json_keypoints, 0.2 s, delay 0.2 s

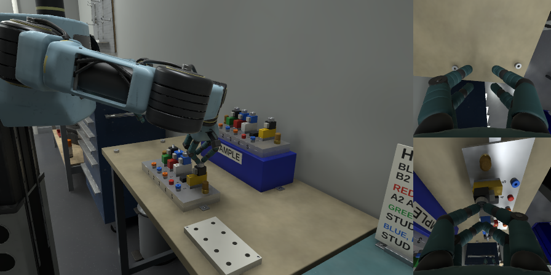R 414 11 972, -8 36 -93, -97 -24 -1, 4, tips 18 -10 128, 19 9 128, -19 6 127, -19 -4 127. L 259 444 991, 0 0 -100, -91 -42 0, 32, tips 18 24 131, 19 -24 131, -19 -24 131, -19 24 131. Base. Camera 264 -788 1288, 20 93 -30, 98 -21 2
{"right": {"points": [423.7, -32.3, 1083.1, 425.2, 13.6, 971.6, 402.3, 7.9, 971.4], "thumb": [17.7, -10.4, 128.2], "index": [18.6, 9.4, 128.4], "middle": [-18.6, 5.8, 127.0], "ring": [-18.6, -4.0, 126.8]}, "left": {"points": [259.4, 444.8, 1111.5, 235.9, 433.4, 991.5, 282.9, 455.5, 991.4], "thumb": [18.3, 24.0, 131.4], "index": [18.6, -24.1, 131.4], "middle": [-18.6, -23.9, 131.1], "ring": [-18.6, 23.9, 131.2]}, "base": [0.0, 0.0, 0.000]}

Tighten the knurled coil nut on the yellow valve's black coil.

{"right": {"points": [416.5, -33.6, 1079.2, 427.9, 11.5, 968.1, 408.0, 12.2, 968.1], "thumb": [18.6, 6.5, 120.2], "index": [18.6, -16.6, 112.4], "middle": [-18.6, -15.2, 113.0], "ring": [-18.6, 16.9, 112.8]}, "left": {"points": [260.1, 445.1, 1111.3, 236.4, 433.6, 991.4, 283.7, 455.8, 991.3], "thumb": [18.3, 24.2, 131.6], "index": [18.6, -24.0, 131.5], "middle": [-18.6, -24.0, 131.4], "ring": [-18.6, 24.5, 131.5]}, "base": [0.1, 0.0, 0.000]}
